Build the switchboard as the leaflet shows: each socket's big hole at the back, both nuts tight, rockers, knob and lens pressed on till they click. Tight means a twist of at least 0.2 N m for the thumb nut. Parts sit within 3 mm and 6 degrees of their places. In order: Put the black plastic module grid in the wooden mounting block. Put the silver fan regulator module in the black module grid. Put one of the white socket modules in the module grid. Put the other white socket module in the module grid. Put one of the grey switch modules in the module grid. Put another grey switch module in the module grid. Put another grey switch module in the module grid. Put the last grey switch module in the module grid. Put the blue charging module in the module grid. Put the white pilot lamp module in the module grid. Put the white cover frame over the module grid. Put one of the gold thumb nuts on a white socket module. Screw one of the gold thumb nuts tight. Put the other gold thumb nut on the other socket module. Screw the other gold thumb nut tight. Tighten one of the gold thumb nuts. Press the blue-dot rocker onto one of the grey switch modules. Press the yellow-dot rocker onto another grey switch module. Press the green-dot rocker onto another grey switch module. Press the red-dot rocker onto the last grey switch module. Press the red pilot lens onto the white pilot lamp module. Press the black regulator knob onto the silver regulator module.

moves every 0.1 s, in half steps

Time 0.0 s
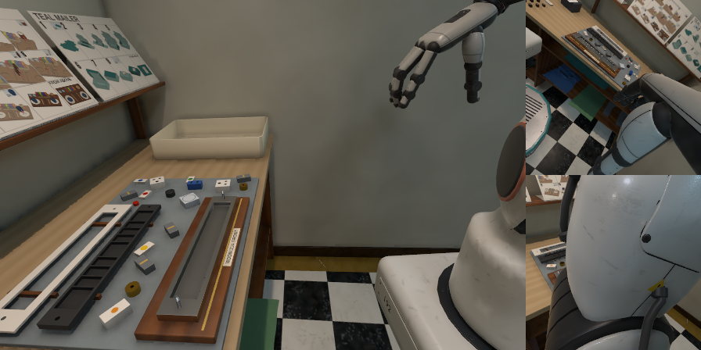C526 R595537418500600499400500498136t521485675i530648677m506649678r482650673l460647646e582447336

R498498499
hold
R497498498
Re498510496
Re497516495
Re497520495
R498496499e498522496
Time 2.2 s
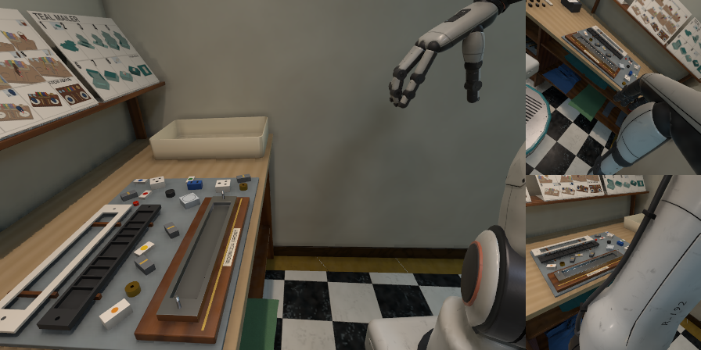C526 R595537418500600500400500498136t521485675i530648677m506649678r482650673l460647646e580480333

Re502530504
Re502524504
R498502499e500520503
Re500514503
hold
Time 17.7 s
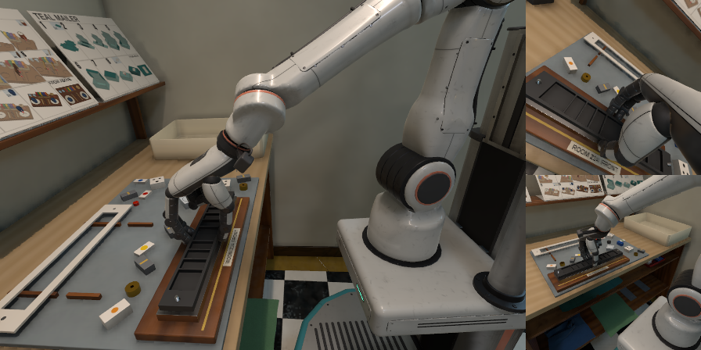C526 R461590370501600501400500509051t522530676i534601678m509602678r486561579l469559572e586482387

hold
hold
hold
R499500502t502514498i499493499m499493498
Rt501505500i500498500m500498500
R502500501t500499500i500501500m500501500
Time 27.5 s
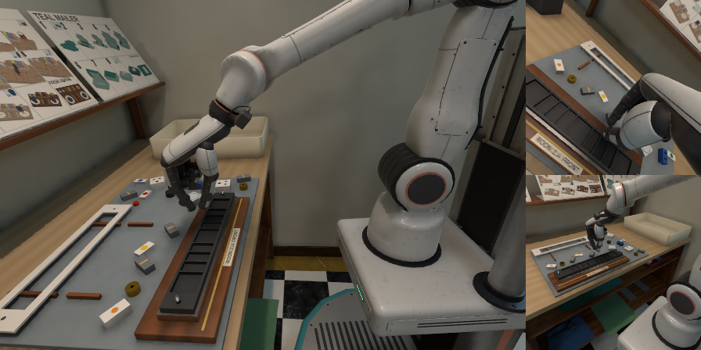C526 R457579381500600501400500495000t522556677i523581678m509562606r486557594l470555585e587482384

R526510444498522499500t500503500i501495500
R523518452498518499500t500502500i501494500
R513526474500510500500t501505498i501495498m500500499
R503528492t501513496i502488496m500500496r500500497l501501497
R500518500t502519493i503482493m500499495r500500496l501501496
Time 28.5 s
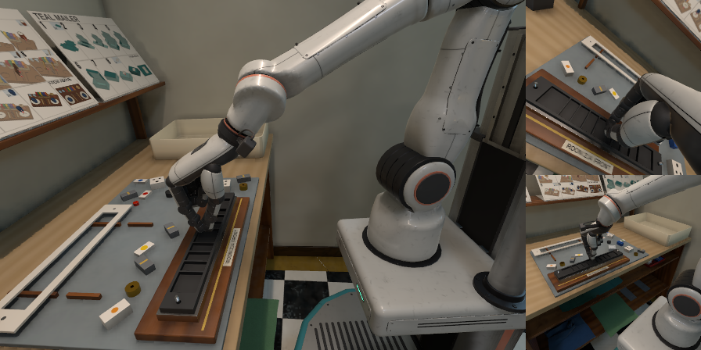C526 R461585371500600501400500508000t521560676i523576678m509562596r486558586l470557578e590482387

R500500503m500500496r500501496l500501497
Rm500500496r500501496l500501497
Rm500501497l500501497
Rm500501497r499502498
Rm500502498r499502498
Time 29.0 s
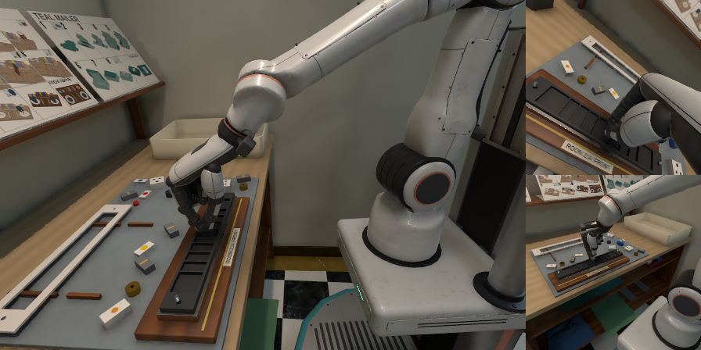C526 R461585371500600500400500508000t521560676i523576678m509562591r486559581l469559573e590482387

hold
R499488502t501512495i502488495m500500502r500500501l500500501
R499470504t500491500i499508500m500497505r500499502l502497504
R494468518498492499500t500474500i498523500m500498509r500499508l502496508
R486478537498480499500t501475501i499521501r500498511l501498506
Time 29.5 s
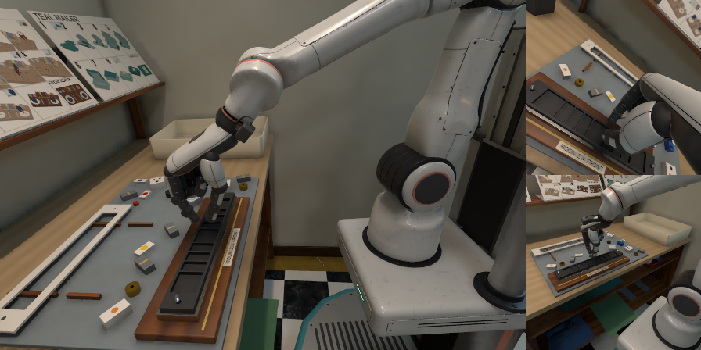C526 R460580373500600500400500506001t521550676i523585678m509561595r486559584l470556577e591483387

R482490549500476500500t500479500i499519500m500500505l500499504
R480494551500476500500m499500503r500498505l500500502
R480498551500474500500m499500503r500500502l500500503
R480500555502472501500m500500503
R479500560500472503500m500500503r500500501l501500503
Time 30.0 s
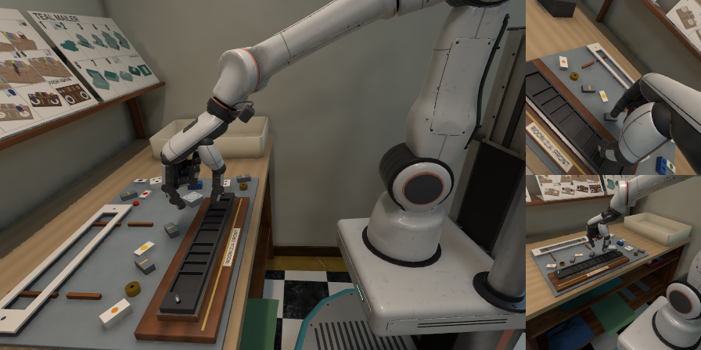C526 R455579388501600500402501479032t521529676i522604678m509561602r486557593l469555583e583481383

R477498561499470502500m500500503
R474498566500466500500m500501503
R475500567500466500500
R475502567500466500500
R474500569502466501500
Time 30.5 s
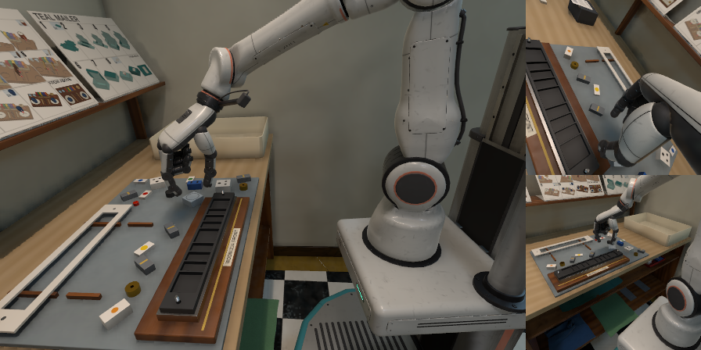C526 R447579406500600500414500449033t521529676i522604678m509562606r486557594l470555585e565481388

R475500567500466500500
R475504567501466498500
R475510567501468498500
R480520558500472500500
R486538540500480500500
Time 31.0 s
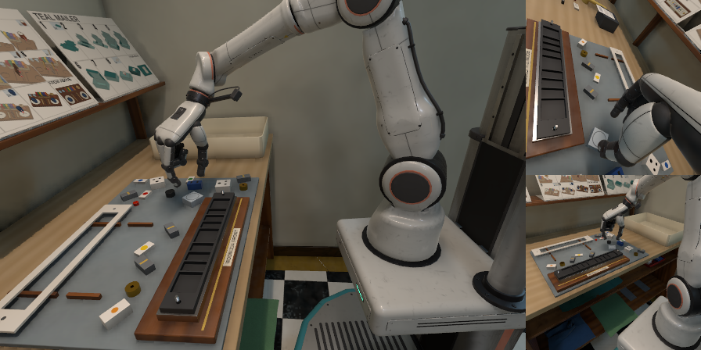C526 R441582423500600499433499426033t521529676i522604678m509562606r486557594l470555585e546486400

R493550522501488498500
R498548509
R502534501
R501514498
hold
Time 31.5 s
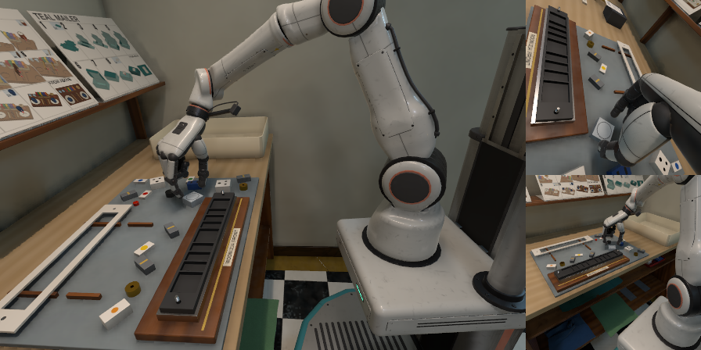C526 R440591424501600500435500424033t521529676i522604678m509562606r486557594l470555585e540489405

hold
R503498500
hold
hold
R503498500
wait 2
R501510498
R501522496500498503500
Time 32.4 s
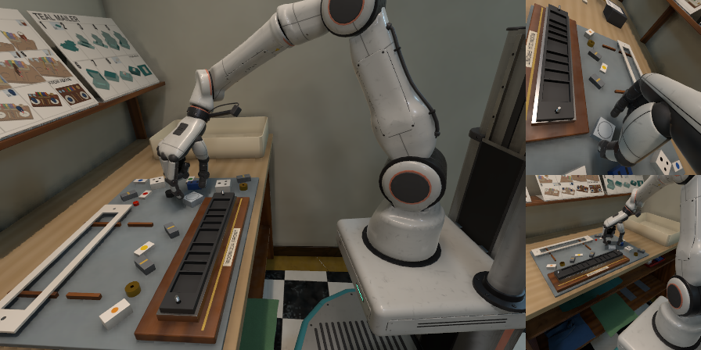C526 R440593424500600500435500424033t521529676i522604678m509562606r486557594l470555585e540489405

R502528497
R501524498
R502516501
R501510498
hold
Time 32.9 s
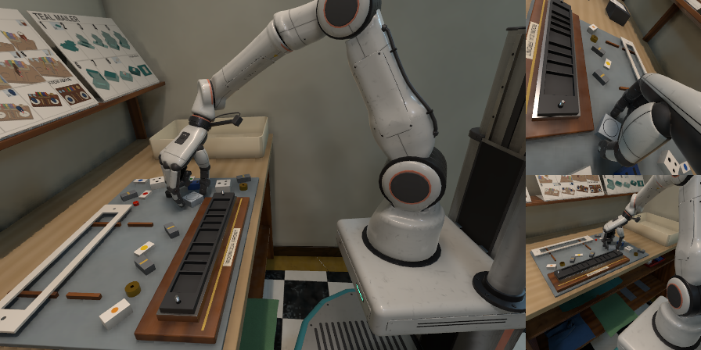C526 R440598424499600500436500423033t521529676i522604678m509562606r486557594l470555585e538490406

hold
hold
R502498501t500505500i500495500
hold
Rt500504500i500495500
Rt500503500i500495500
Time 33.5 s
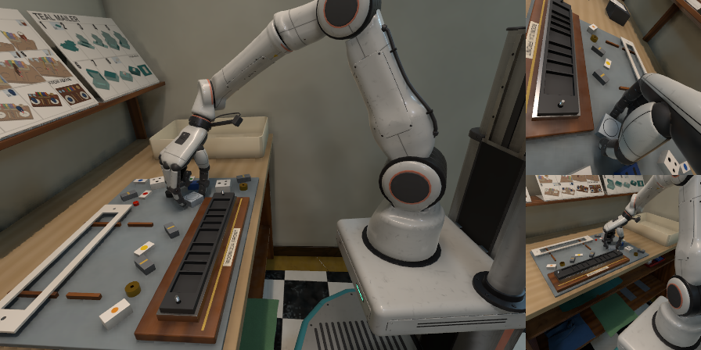C526 R440598424499600500436500423026t522534676i522599678m509562606r486557594l470555585e538490406

Rt500503500i500495500
Rt500499500i499500500
Rt500506499i500494498m500500498r500500498l500500499
Rt501513497i502487496m500499495r500500496l500500496
Rt501518496i502482496r500500496l501500496
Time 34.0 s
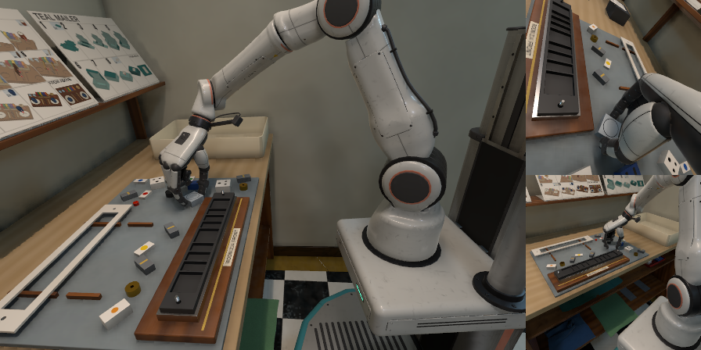C526 R440598424499600500436500423022t522535676i522595677m509562602r486557591l470555582e538490406

Rt501518496i502484496m500500495r500500496l501501496
R503496500i502483496m500500495r500500496l501501496
R503492500m500500496r500500496
R501488498m500500496r500501496l500501497
R501484498m500500496r500501496l500501497
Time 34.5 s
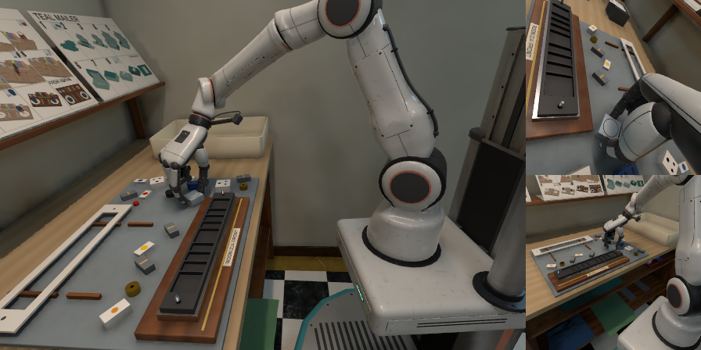C526 R440597424499600500436500423022t521536676i522595678m509562596r486557586l470557577e538490405

R501478498t502518496m500500496r500501496l500501497
R502472501m500501496r499501497l500501497
R502464501
R503456500m500502498r499502498l500501498
R505448491500504500500
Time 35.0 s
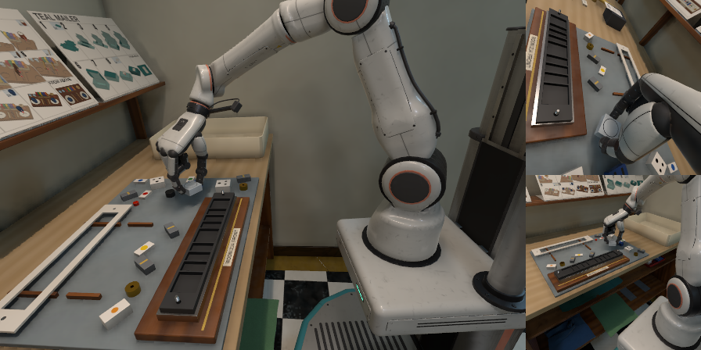C526 R440587424499600500436500423023t521536676i522595678m509564590r486559580l469559572e541488404

R509440479500510500500
R515448461500518497500r500502499
R523470444500528497500
R528490435500534500500
R529496431500536500500
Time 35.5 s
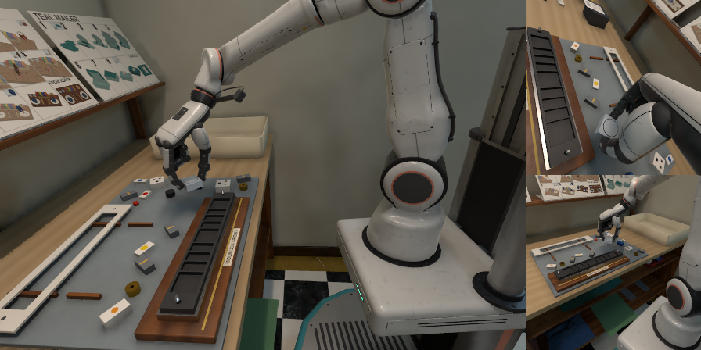C526 R445579411500600500419500441023t521536676i522595678m509564589r486561580l469559572e555483394

R529496431500534500500
R530498429499536502500
R530498432500536503500
R529498431502534501500
R526498434500532500500
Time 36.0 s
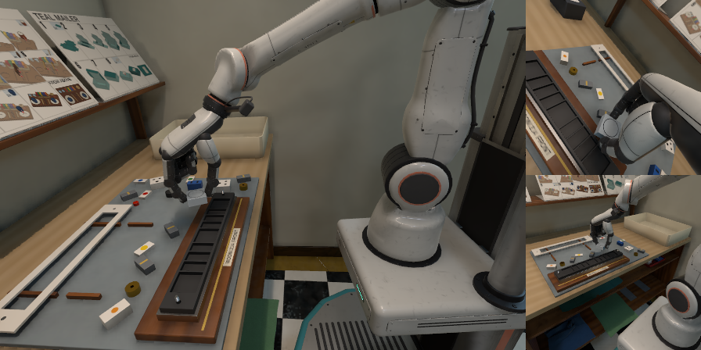C526 R453579392500600501404500471023t521536676i522595678m509564589r486561580l469559572e576481384

R525498439498530499500
R523498444500528500500
R521498448500528500500
R521498450498526499500
R520502452498524499500
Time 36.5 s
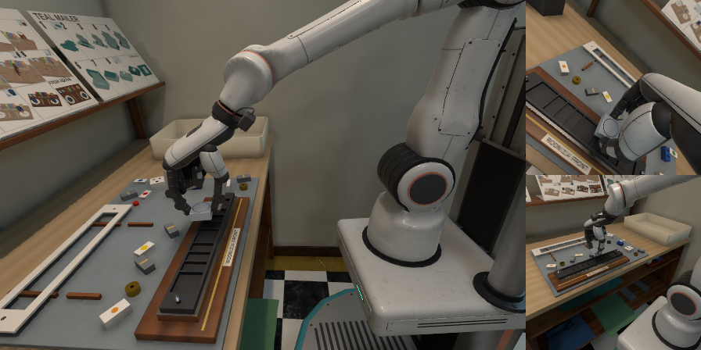C526 R459579378501600500400501497023t521536676i522595678m509564589r486561580l469559572e589482384

R517510455500524500500
R514520463500520500500
R508526481
R504526495
R500516500
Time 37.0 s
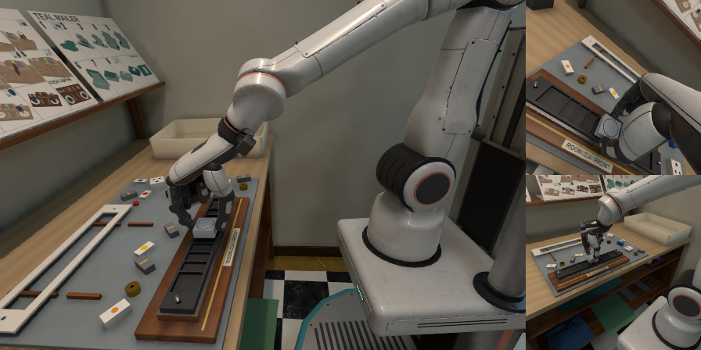C526 R461584371501600501400501508023t521536676i522595678m509564589r486561580l469559572e590482387

hold
hold
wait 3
R500500503
hold
hold
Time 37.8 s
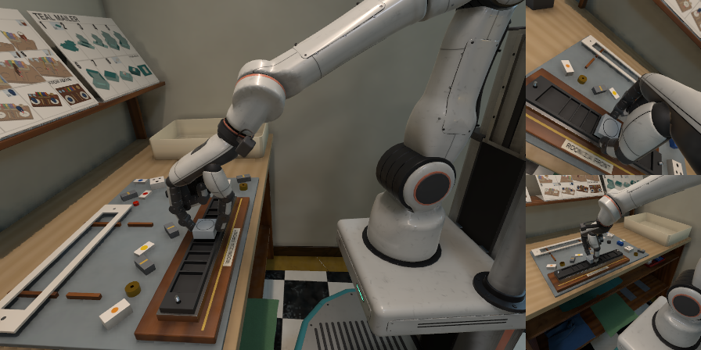C526 R461585372501600500400501508023t521536676i522595678m509564589r486561580l469559572e589482387

R499502502502502501500
R497506500
R498508499
R500506500
R502504501
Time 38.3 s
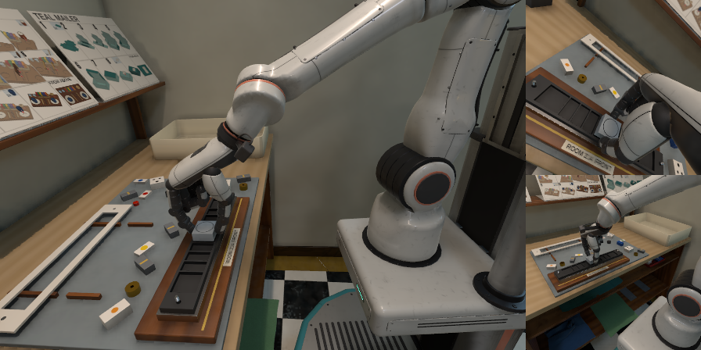C526 R461586372500600501400500509023t521536676i522595678m509564589r486561580l469559572e588482387

R502506501
R499506502500502500500
R499506502
hold
R502500501
